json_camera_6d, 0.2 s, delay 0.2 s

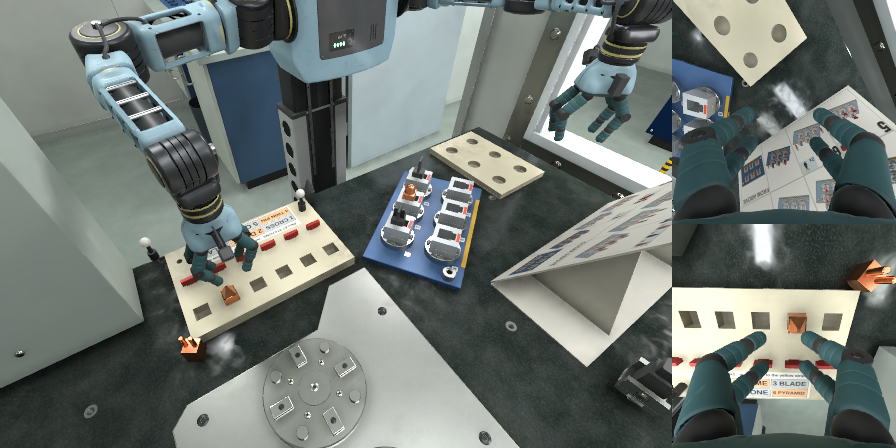R -191 73 580, 3 69 72, -84 41 -36, 35, tips 19 -26 131, 19 26 131, -19 25 131, -19 -25 131. L 484 -188 658, 3 70 71, 99 6 -10, 60, tips 19 38 131, 19 -38 131, -19 -38 131, -19 38 131. Base. Camera 548, -2 -70 -71
{"right": {"position": [-0.191, 0.073, 0.580], "rotation": [0.549, 0.593, -0.589, -0.835, 0.413, -0.363], "gripper": 0.035, "thumb": [0.019, -0.026, 0.131], "index": [0.019, 0.026, 0.131], "middle": [-0.019, 0.025, 0.131], "ring": [-0.019, -0.025, 0.131]}, "left": {"position": [0.484, -0.188, 0.658], "rotation": [0.113, -0.711, 0.694, 0.993, 0.062, -0.099], "gripper": 0.060, "thumb": [0.019, 0.038, 0.131], "index": [0.019, -0.038, 0.131], "middle": [-0.019, -0.038, 0.131], "ring": [-0.019, 0.038, 0.131]}, "base": [0.000, 0.000, 0.000]}

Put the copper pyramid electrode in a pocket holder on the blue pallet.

{"right": {"position": [-0.206, 0.086, 0.578], "rotation": [0.530, 0.592, -0.607, -0.847, 0.392, -0.358], "gripper": 0.036, "thumb": [0.019, -0.026, 0.131], "index": [0.019, 0.025, 0.131], "middle": [-0.019, 0.026, 0.131], "ring": [-0.019, -0.025, 0.131]}, "left": {"position": [0.484, -0.188, 0.659], "rotation": [0.114, -0.711, 0.694, 0.993, 0.063, -0.098], "gripper": 0.059, "thumb": [0.019, 0.038, 0.131], "index": [0.019, -0.038, 0.131], "middle": [-0.019, -0.039, 0.131], "ring": [-0.019, 0.038, 0.131]}, "base": [0.000, 0.000, 0.000]}
